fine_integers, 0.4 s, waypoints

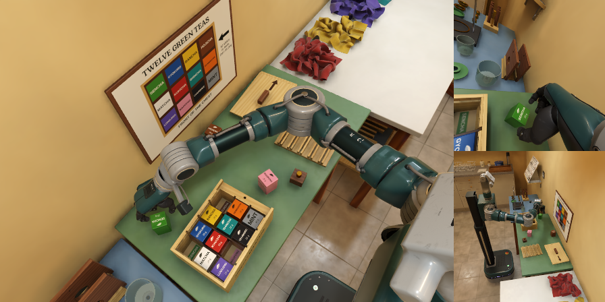R 599 93 103, 0 2 -100, 59 80 2, 36, tips 15 12 124, 15 82 125, 6 44 74, -10 40 66, -21 39 60. Base. Camera 220 189 887, 36 -39 -85, -82 -57 -9
59934,9348,10340,-9819,-29782,-326,3625,1510,1155,12436,1486,8189,12499,649,4372,7380,-978,4038,6601,-2114,3895,5957,0,0,0

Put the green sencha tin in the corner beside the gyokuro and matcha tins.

61067,9970,8852,-10068,-29790,-415,3674,1514,1130,12437,1488,8185,12596,651,4372,7390,-987,4033,6544,-2084,3894,5957,-53,-62,-6
